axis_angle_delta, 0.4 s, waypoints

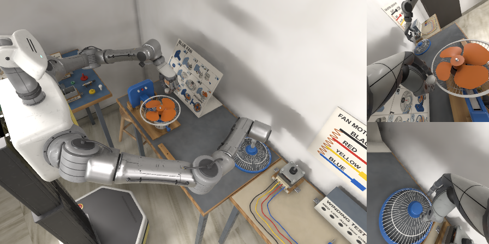R 834 -324 933, 0 0 -100, 92 39 0, 36, tips 13 15 134, 17 86 135, 7 47 80, -11 43 71. L 632 161 1005, 1 1 -100, -33 94 0, 21, tips 15 -31 134, 26 -70 136, 6 -66 134, -11 -63 131. Base. Camera 122 -718 1959, 36 52 -77, 83 -56 1

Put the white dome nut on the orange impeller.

right position: 0.0 0.0 0.0; rotation: -0.39 -0.12 0.91 0.7; gripper: 3.6; thumb: 0.0 0.0 0.0; index: 0.0 0.0 0.0; middle: 0.0 0.0 0.0; ring: -0.1 0.0 0.0
left position: -4.7 -3.3 0.6; rotation: -0.02 0.00 1.00 37.5; gripper: 0.7; thumb: 0.1 -1.6 -0.5; index: -0.3 1.2 -0.4; middle: 0.0 0.2 -0.1
base: 0.0 0.0 0.0
